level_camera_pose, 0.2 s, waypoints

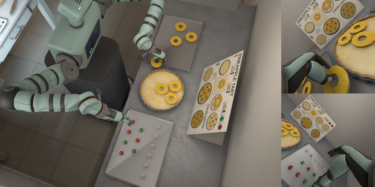R -192 1024 306, 0 100 0, 95 0 -32, 81, tips 13 -10 103, 20 89 104, 5 90 105. L 2 1222 710, 0 100 0, -98 0 18, 8, tips 12 -25 104, 13 -53 105, 6 -38 53. Base. Camera 1293, -9 92 39, 100 9 0
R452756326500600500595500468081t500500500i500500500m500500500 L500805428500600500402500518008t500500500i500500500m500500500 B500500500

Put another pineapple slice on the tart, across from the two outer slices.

L497806415500600500402500518000t502487496i502511496
